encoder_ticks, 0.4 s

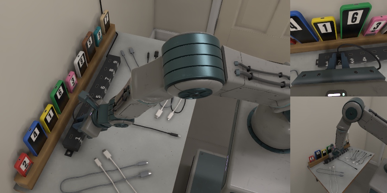R joints -39 50 -27 116 5 -25 26, 643 124 55, 73 -3 -69, -3 -100 1, 15. Torso joints 523. Base. Camera 281 527 891, 18 -55 -81, -95 -31 -1
1601,2618,1742,3372,2101,1765,2338,15,523,0,0,2048

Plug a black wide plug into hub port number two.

1596,2631,1738,3371,2109,1754,2337,0,523,0,0,2048
